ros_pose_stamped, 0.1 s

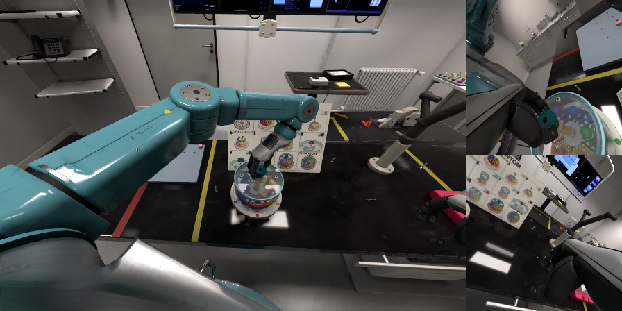R 395 -325 200, 0 1 -100, 100 0 0, 40, tips 15 19 125, 21 74 125, 4 75 125. L 444 79 160, -2 -1 -100, 87 -50 -1, 31, tips 15 -24 124, 24 -69 125, 6 -70 125. Base. Head 23 45. Camera 105 32 562, 65 27 -71, 39 -92 0
right_pose: {position: {x: 0.3945, y: -0.3252, z: 0.2004}, orientation: {x: -0.708, y: -0.706, z: -0.001, w: 0.002}}
right_gripper: {position: 0.0405}
right_thumb: {thumb_x: 0.0152, thumb_y: 0.0191, thumb_z: 0.1246}
right_index: {index_x: 0.0214, index_y: 0.0744, index_z: 0.1250}
right_middle: {middle_x: 0.0038, middle_y: 0.0746, middle_z: 0.1252}
left_pose: {position: {x: 0.4445, y: 0.0787, z: 0.1601}, orientation: {x: 0.866, y: 0.500, z: -0.012, w: 0.002}}
left_gripper: {position: 0.0307}
left_thumb: {thumb_x: 0.0153, thumb_y: -0.0239, thumb_z: 0.1243}
left_index: {index_x: 0.0236, index_y: -0.0690, index_z: 0.1251}
left_middle: {middle_x: 0.0059, middle_y: -0.0701, middle_z: 0.1252}
base: {forward: 0.0000, left: 0.0000, turn_left: 0.000}
head: {pan: 0.400, tilt: 0.788}

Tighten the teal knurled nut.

right_pose: {position: {x: 0.3933, y: -0.3256, z: 0.2007}, orientation: {x: -0.708, y: -0.706, z: -0.002, w: 0.002}}
right_gripper: {position: 0.0404}
right_thumb: {thumb_x: 0.0152, thumb_y: 0.0192, thumb_z: 0.1246}
right_index: {index_x: 0.0214, index_y: 0.0745, index_z: 0.1250}
right_middle: {middle_x: 0.0039, middle_y: 0.0746, middle_z: 0.1252}
left_pose: {position: {x: 0.4431, y: 0.0772, z: 0.1611}, orientation: {x: 0.867, y: 0.498, z: -0.007, w: 0.000}}
left_gripper: {position: 0.0164}
left_thumb: {thumb_x: 0.0153, thumb_y: -0.0328, thumb_z: 0.1223}
left_index: {index_x: 0.0236, index_y: -0.0650, index_z: 0.1241}
left_middle: {middle_x: 0.0059, middle_y: -0.0660, middle_z: 0.1242}
base: {forward: -0.0001, left: 0.0000, turn_left: 0.000}
head: {pan: 0.402, tilt: 0.788}
